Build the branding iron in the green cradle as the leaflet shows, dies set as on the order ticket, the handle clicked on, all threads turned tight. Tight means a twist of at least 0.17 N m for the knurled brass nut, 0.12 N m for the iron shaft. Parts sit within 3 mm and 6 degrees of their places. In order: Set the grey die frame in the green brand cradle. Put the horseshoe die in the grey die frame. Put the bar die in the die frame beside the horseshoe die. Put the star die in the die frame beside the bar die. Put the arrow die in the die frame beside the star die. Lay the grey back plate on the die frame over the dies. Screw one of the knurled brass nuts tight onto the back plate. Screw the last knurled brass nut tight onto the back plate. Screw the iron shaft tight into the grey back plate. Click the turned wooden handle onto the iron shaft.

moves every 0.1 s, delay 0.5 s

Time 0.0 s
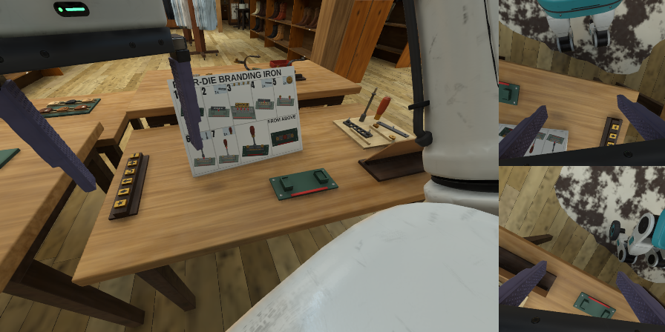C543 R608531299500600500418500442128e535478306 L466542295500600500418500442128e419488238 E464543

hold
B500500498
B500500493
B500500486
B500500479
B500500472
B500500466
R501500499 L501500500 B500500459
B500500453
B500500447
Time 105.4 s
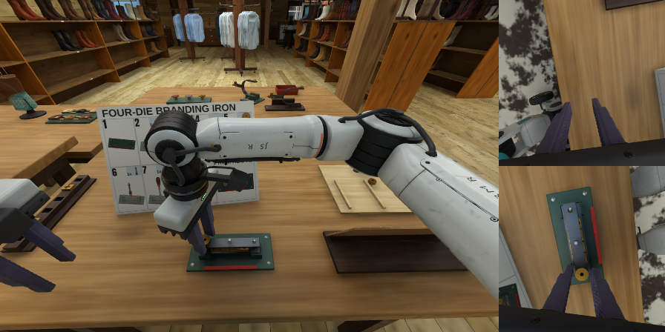C539 R476598301500600500476500403030e550536308 L413589282500600500498500600038e365531225 E491539

R500501500500550500500
R500501500500560500500
R500501500500560500500
R500501500500560500500
R500501500500560500500
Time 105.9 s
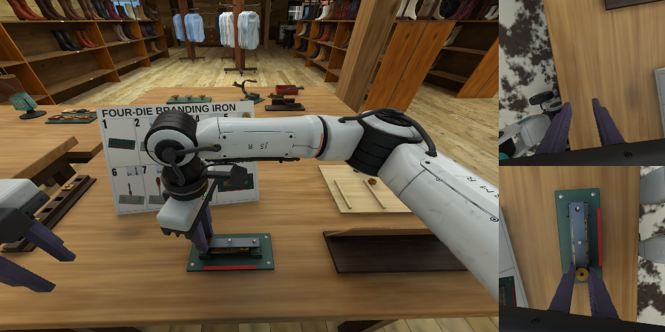C539 R476598301500600500477500403023e550536308 L413589282500600500498500600038e365531225 E491539

R500501500500560500500
R500501500500560500500
R500501500500560500500
R500501500500560500500
R500501500500560500500
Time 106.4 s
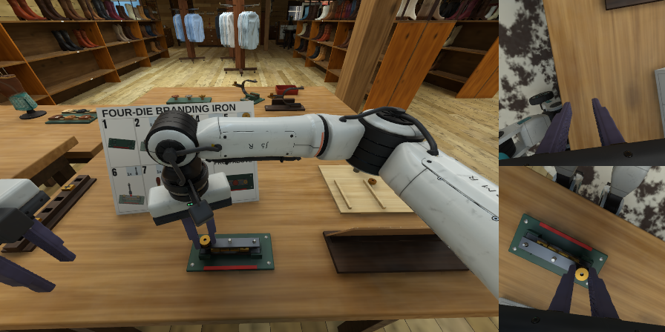C539 R475598301500600500403500477023e550536308 L413589282500600500498500600038e365531225 E491539

R500501500500560500500
R500501500500560500500
R500501500499560500500e501496500
R501501500499560500500
R501501500500560500500
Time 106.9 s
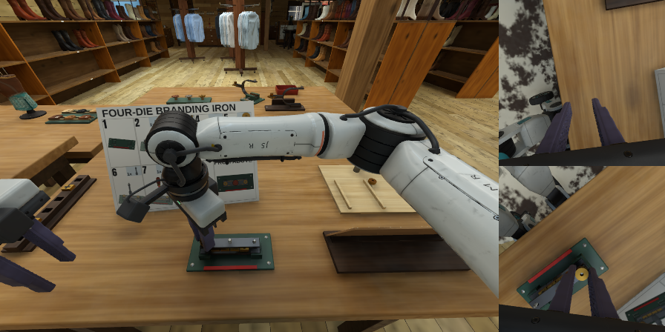C539 R475598301500600500437500578023e550535308 L413589282500600500498500600038e365531225 E491539

R500501500500560500500
R500501500499560500500
R500501500499560500500
R500501499499560500500
R500501500500560500500
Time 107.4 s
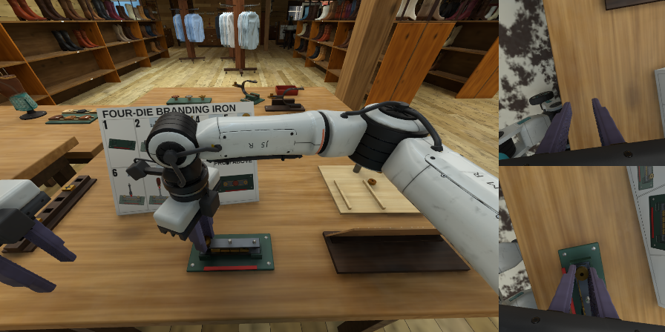C539 R475598301500600500543500590023e550534308 L413590282500600500498500600038e365531225 E491539

R500501499500560500500
R500501500500560500500e500493499
R500501500500556500510
R500501500500536500500
hold
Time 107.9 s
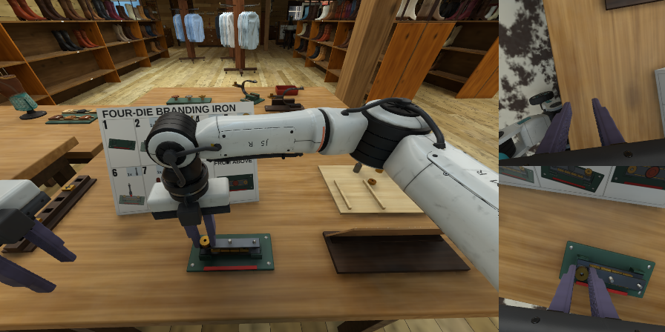C539 R475598301500600500600500500023e550532307 L413590282500600500498500600038e365531225 E491539

hold
hold
hold
hold
hold
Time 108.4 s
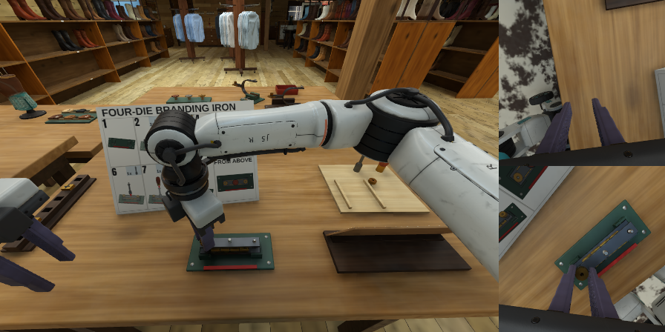C539 R476598301500600500565500424023e550529307 L413589282500600500498500600038e365531225 E491539

R500500500500475500500
R500500500500450500500
R500500500500441500500
R500499500500441500500
R500500500500440500500
R500500500500440500500
R500500500500440500500
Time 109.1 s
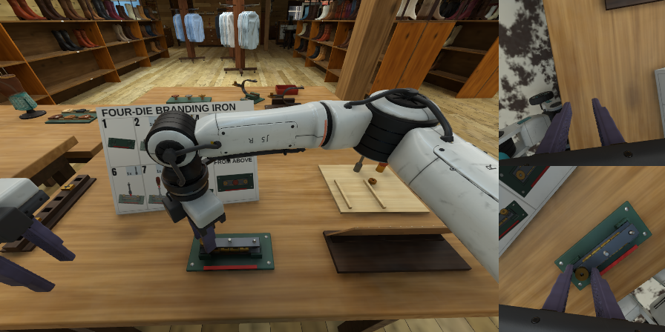C539 R476598301500600500574500433033e550529307 L413589282500600500498500600038e365531225 E491539

R500500500500440501500
R500500500500440501500
R500500500500440500500
R500500500500440500500
R500500500500440500500
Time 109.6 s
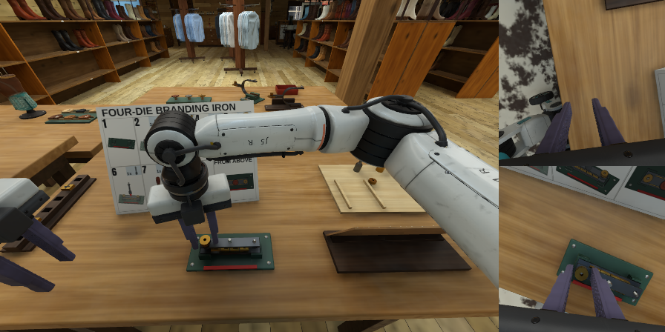C539 R476598301500600500593500537033e550532307 L413589282500600500498500600038e365531225 E491539

R500500500500440500500
R499500500500440500500
R499500500500440500500
R500500500500440500500
R501500500500440500500
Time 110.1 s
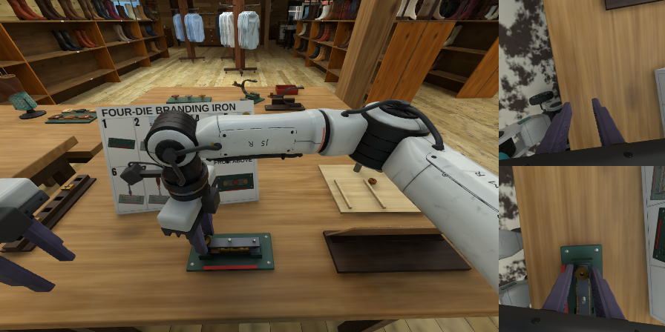C539 R476598301500600500507500600033e550533307 L413589282500600500498500600038e365531225 E491539

R501500500500440500500
R500501500500440500500
R500501500500440500500
R500500500500440500500
R500500500500444500478
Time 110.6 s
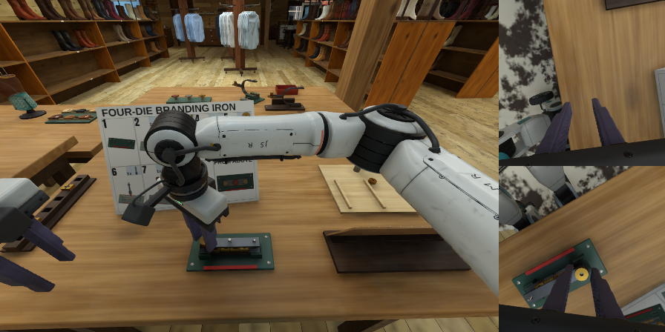C539 R475598301500600500413500549033e550535307 L413589282500600500498500600038e365531225 E491539

R500500500500465500500
hold
R500500500500498500500
hold
hold
